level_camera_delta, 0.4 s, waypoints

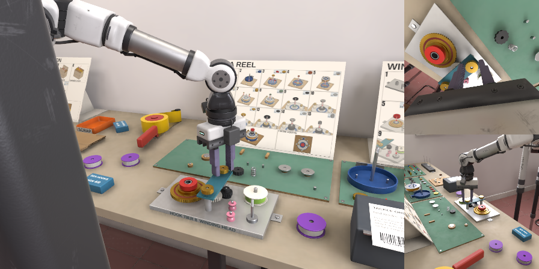R 33 345 619, 0 100 0, 81 0 59, 33. Base. Camera 411, -2 38 92, 100 5 0

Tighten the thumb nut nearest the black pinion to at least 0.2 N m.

R500499500500423500467 B500500500
